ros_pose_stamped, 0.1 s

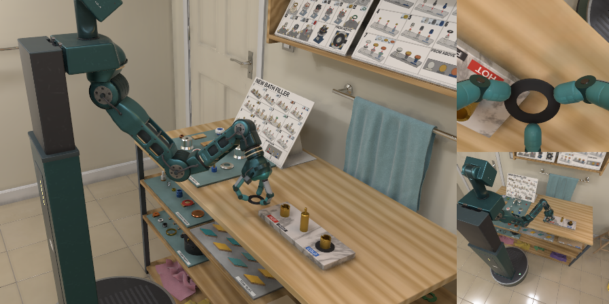R 435 -347 76, 0 0 -100, -13 99 0, 48, tips 0 -33 141, 28 16 138, -28 16 138. Base. Camera -353 -1487 899, 46 78 -42, 86 -51 1
pose: {position: {x: 0.4350, y: -0.3469, z: 0.0763}, orientation: {x: -0.067, y: 0.998, z: 0.000, w: 0.001}}
gripper: {position: 0.0483}
thumb: {thumb_x: 0.0000, thumb_y: -0.0333, thumb_z: 0.1405}
index: {index_x: 0.0275, index_y: 0.0159, index_z: 0.1376}
middle: {middle_x: -0.0280, middle_y: 0.0162, middle_z: 0.1377}
base: {forward: 0.0000, left: 0.0000, turn_left: 0.000}

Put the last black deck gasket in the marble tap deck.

pose: {position: {x: 0.4730, y: -0.3730, z: 0.0813}, orientation: {x: -0.068, y: 0.998, z: 0.001, w: 0.000}}
gripper: {position: 0.0337}
thumb: {thumb_x: 0.0000, thumb_y: -0.0295, thumb_z: 0.1387}
index: {index_x: 0.0240, index_y: 0.0129, index_z: 0.1361}
middle: {middle_x: -0.0239, middle_y: 0.0131, middle_z: 0.1367}
